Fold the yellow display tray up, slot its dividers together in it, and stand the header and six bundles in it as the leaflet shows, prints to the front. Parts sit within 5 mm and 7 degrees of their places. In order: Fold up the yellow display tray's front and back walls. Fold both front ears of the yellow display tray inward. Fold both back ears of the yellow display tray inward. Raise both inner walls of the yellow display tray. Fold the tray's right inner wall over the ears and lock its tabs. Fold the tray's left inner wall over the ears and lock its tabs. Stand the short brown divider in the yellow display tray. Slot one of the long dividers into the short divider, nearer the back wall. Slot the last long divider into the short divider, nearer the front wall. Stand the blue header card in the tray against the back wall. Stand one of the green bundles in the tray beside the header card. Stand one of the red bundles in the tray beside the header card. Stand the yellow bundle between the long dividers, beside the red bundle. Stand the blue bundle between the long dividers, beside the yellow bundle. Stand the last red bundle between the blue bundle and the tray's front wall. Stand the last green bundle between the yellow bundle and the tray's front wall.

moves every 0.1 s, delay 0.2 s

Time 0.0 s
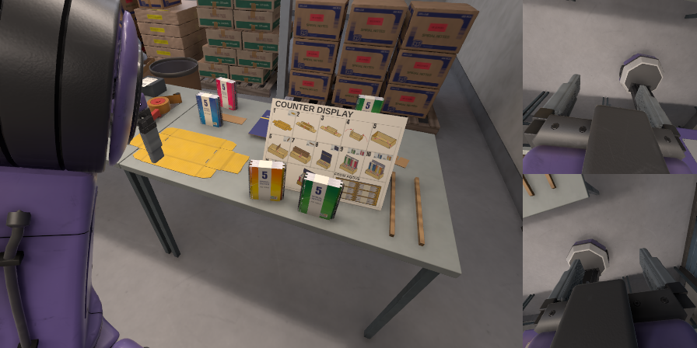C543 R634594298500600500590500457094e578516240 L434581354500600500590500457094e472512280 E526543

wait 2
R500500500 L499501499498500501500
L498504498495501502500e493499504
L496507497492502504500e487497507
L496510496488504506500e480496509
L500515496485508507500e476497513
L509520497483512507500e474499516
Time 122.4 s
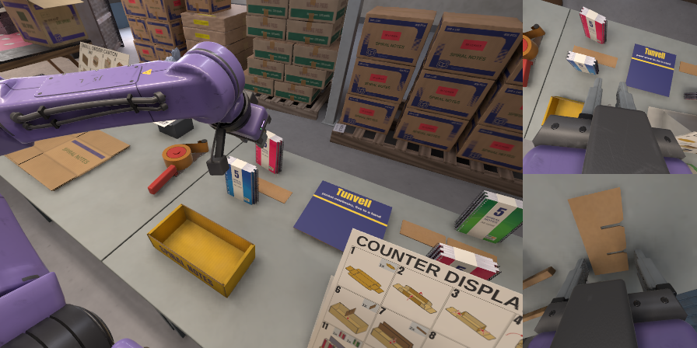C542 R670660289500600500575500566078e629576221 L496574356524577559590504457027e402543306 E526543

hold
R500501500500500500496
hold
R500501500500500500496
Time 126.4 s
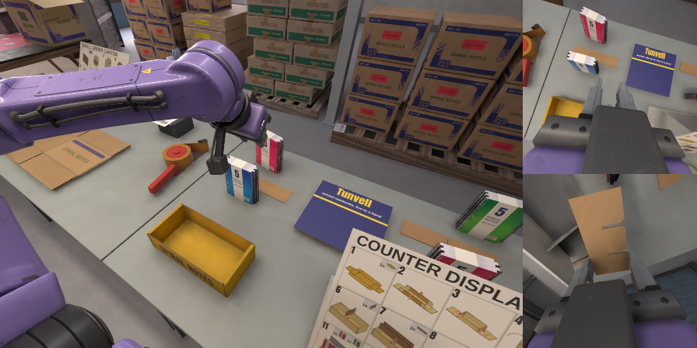C542 R637602283500600500575500566059e628560200 L496573356524577559590504457027e402543306 E526543

R499500501500499500500 L498500500 B500500548
R499500501 L498500500 B500500556
R499499501 L498500500 B500500564
B500500571
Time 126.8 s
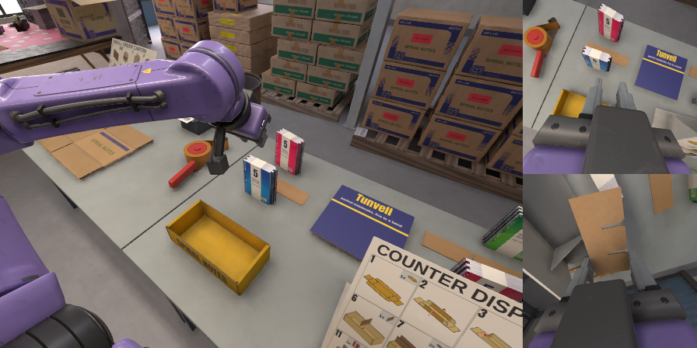C543 R637602283500600500575500566059e628560200 L496573356524577559590504457027e402543306 E526543

R499499501 B500500577
B500500580
L499500500 B500500582
B500500582
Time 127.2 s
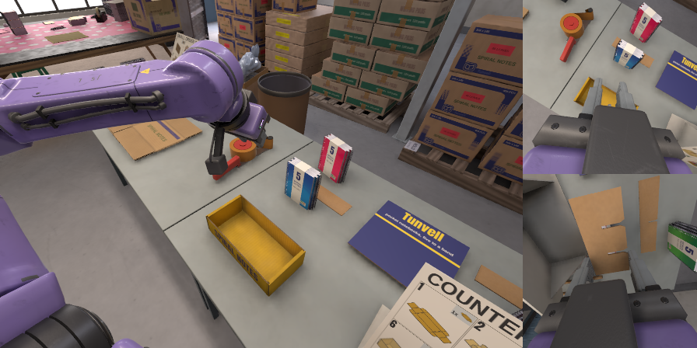C543 R637602283500600500574500567059e628560201 L496573356524577559590504457027e401543305 E526543

B500500582
B500500579
B500500575
B500500569
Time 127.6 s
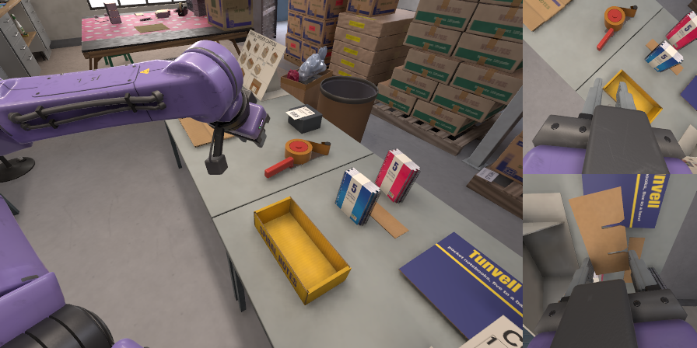C543 R637602283500600500574500567059e628560201 L496573356524577559590504457027e401543305 E526543

B500500562
B500500553
R500500499 B500500544
B500500534
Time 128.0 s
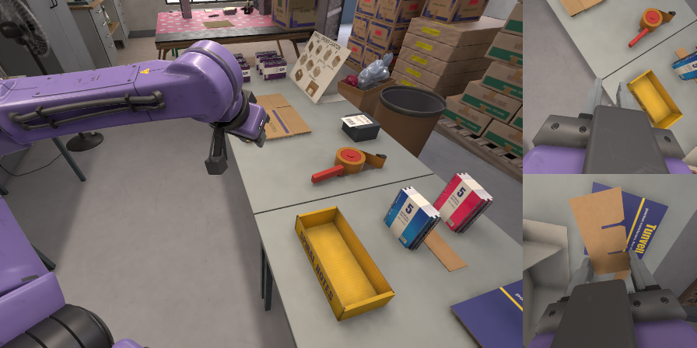C543 R637602283500600500574500567059e629560203 L496573356524577559590504457027e400543303 E526543

R501500498 L501500500 B500500524
L502500500 B500500512
hold
L502499499
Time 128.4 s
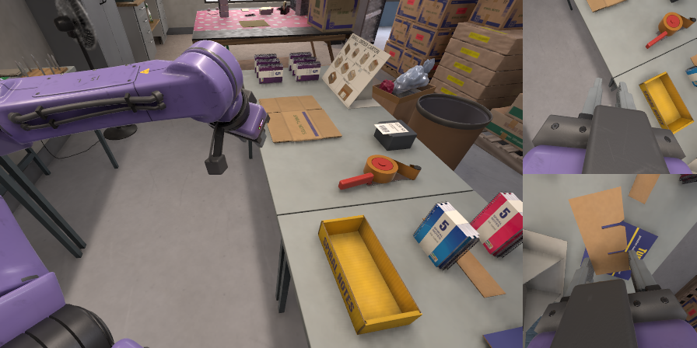C543 R637602283500600500574500567059e628560200 L496573356524577559590504457027e402543305 E526543

R501500499
hold
hold
hold
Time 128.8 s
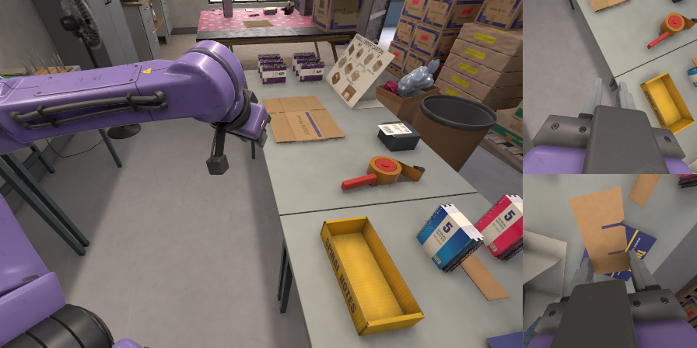C542 R637602283500600500574500567059e628560200 L496573356524577559590504457027e402543306 E526543

R498499502501498500500 L503500499499501500500
R487496511504490503500 L518501494492505499500
R473493521509480506500 L536503487485509498500
R460489532514470508500 L552504481478513497500
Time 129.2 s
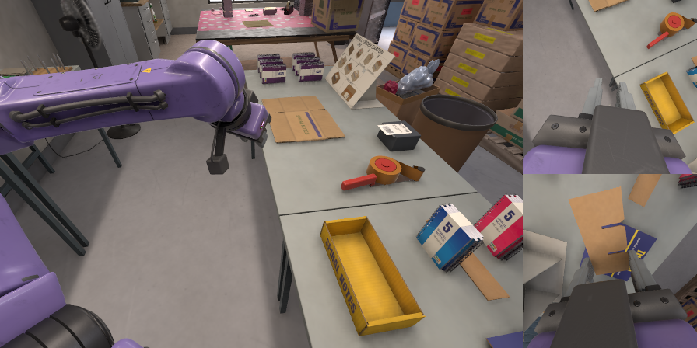C543 R637602283500600501574500568059e628560200 L497573356525577558590504457027e402543306 E526543

R453487538517464508500 L561504477474516496500e543485520
R449485541520462507500 L565503475473517495500e548492524
R447485542522461506500 L566502474472518494500e551498526
R446484542524461504500 L565502474472518494500e553503525
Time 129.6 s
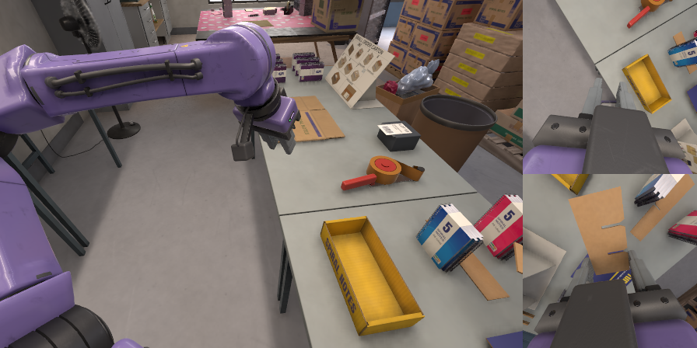C542 R624599293489599513548494588059e628559203 L513574350534588534583490445027e412537310 E526543

R447483542526462502500 L565501474472518493500e556508525
R447483542528463501500 L566501474472517493500e559513523
R447483542529464499500 L565500474472517492500e562518521
R447483542530465498500 L565499474472517492500e566523518
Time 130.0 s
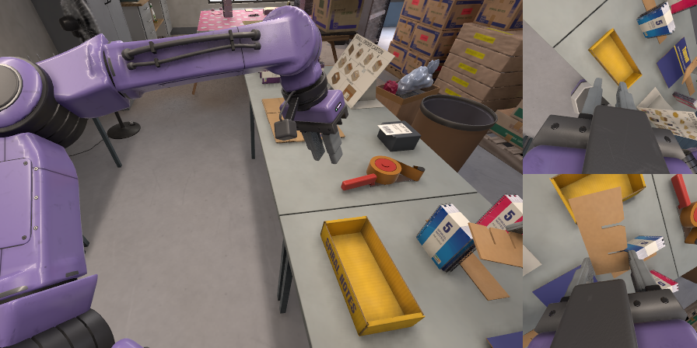C543 R607594307475592531507470595059e628559207 L535575342542591498570466437027e430536318 E526543

R448482541531466496500 L563499475472517492500e568528514
R451483539530470495500 L558501475475516492500e566529509
R456484534528474495500 L551504476479513493500e559529504
R470489523520483496500 L539510478486508495500e541522500
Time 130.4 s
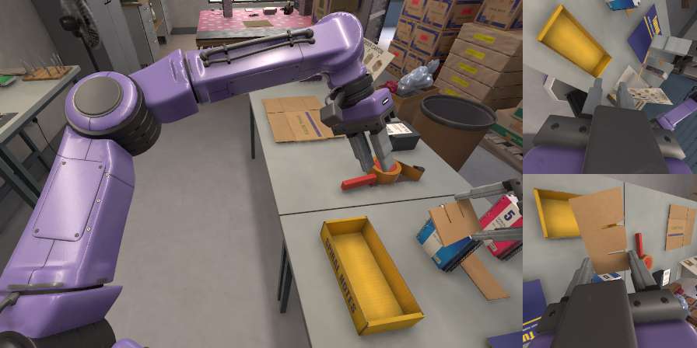C543 R591589319463582545475445580059e628560214 L553575335545583466556444439027e451543324 E526543

L527516480492504497500
R494497503 L519520481
L514521482
L510515487
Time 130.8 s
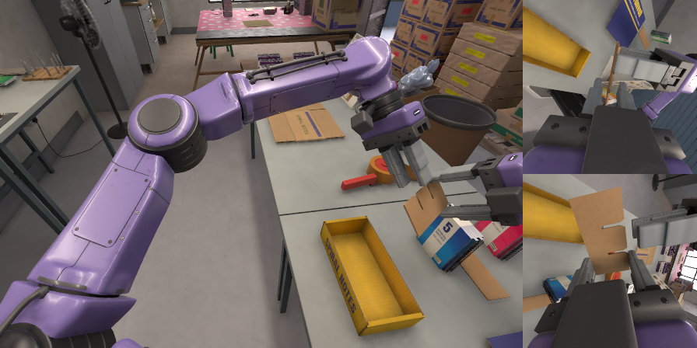C543 R580585328455571555455430555059e628562218 L568578327544571445545430445027e467550325 E526543

hold
hold
hold
hold
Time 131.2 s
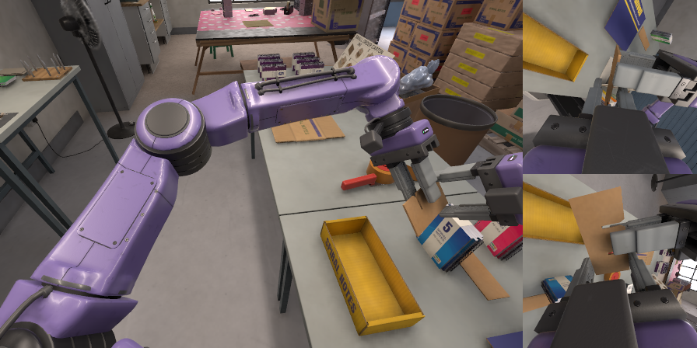C543 R580585328455571555455429555059e628562219 L572583323545571445545429445027e468552325 E526543

L500500500500500500494
L500500500
L500500500500500500494
hold
L500500500500500500495
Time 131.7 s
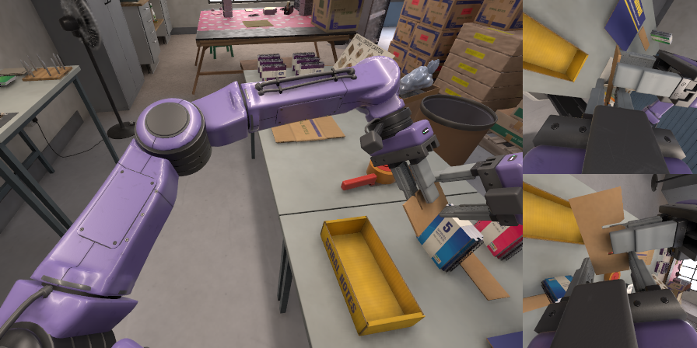C543 R580585328455571555455429555059e628562219 L572583323545571445545429445021e469552325 E526543

hold
L500500500500500500497
hold
L499500500500500500497
